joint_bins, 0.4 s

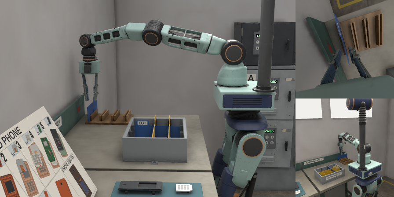R joints 3 72 -35 35 33 79 69, 706 -159 127, 0 -1 -100, -100 3 0, 30. Torso joints 437. Base. Camera 291 1715 514, 7 -98 -21, -100 -7 -1

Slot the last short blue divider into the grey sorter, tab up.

128 136 131 131 129 116 127 55 128 128 128 128
